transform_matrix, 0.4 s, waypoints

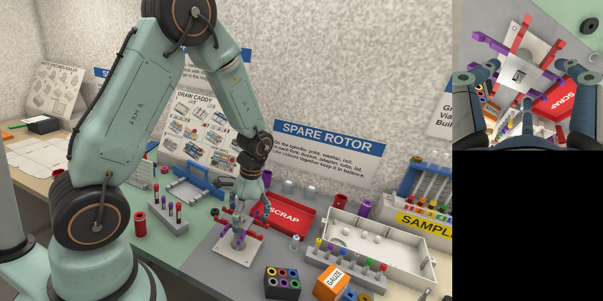R 338 -181 960, -2 -1 -100, 100 0 -2, 99, tips 0 -58 147, 50 29 147, -50 29 147. Base. Camera -235 -369 1474, 81 38 -44, 46 -89 8
matrix: -0.003 1.000 -0.019 0.338 1.000 0.003 -0.006 -0.181 -0.006 -0.019 -1.000 0.960; gripper: 0.099; thumb: 0.000 -0.058 0.147; index: 0.050 0.029 0.147; middle: -0.050 0.029 0.147
base: 0.000 0.000 0.000

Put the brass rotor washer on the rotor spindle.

matrix: -0.005 1.000 -0.017 0.338 1.000 0.004 -0.006 -0.217 -0.006 -0.017 -1.000 0.998; gripper: 0.092; thumb: 0.000 -0.053 0.147; index: 0.045 0.026 0.147; middle: -0.045 0.026 0.147
